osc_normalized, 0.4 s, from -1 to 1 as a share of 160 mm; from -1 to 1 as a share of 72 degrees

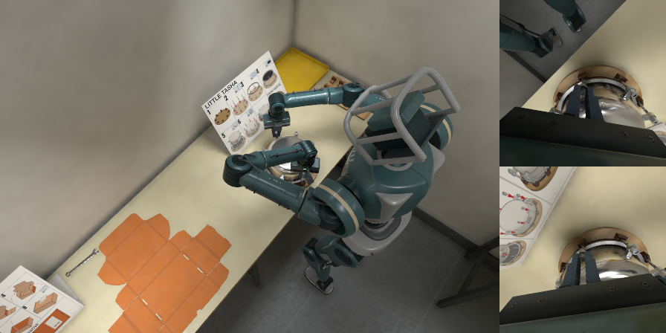R 518 14 101, -2 3 -100, -53 -85 -1, 10. L 288 71 100, 1 -4 -100, 73 68 -2, 10. Base. Camera -118 604 1381, 40 -27 -88, -65 -76 -6

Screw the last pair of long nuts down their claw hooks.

[0.003, 0.003, 0.000, -0.001, -0.001, -0.104, 0.54, -0.003, 0.001, 0.000, 0.000, -0.006, -0.093, 0.54, 0.000, 0.000, 0.000]
